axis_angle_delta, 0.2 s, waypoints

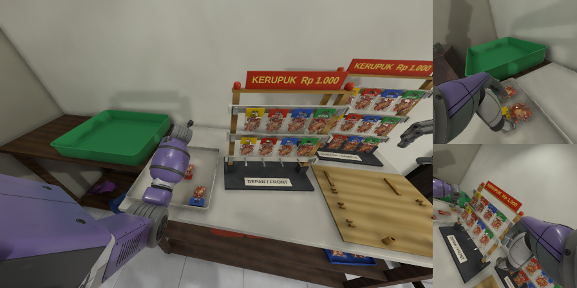R 615 -242 1043, 23 36 -91, 48 77 42, 30, tips 15 24 124, 21 69 125, 3 69 125, -12 70 121. L 541 483 783, 36 8 -93, 22 -97 0, 56, tips 15 -11 124, 23 -83 126, 6 -83 125, -10 -40 66. Base. Head 29 40. Camera 175 42 1271, 67 37 -64, 49 -87 0

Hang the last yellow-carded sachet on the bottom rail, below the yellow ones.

right position: 0.0 0.0 0.0; thumb: 0.0 -0.1 0.0; index: 0.0 0.1 0.0; middle: 0.0 0.0 0.0; ring: -0.1 0.0 0.1
left position: 2.3 0.5 -1.8; rotation: 0.42 -0.16 0.89 1.5; gripper: 5.6; thumb: 0.0 -0.1 0.0; index: 0.0 0.0 0.0; middle: 0.0 0.0 0.0; ring: 0.0 0.0 0.0
base: 0.0 0.0 0.0
head: 0.1 -0.1
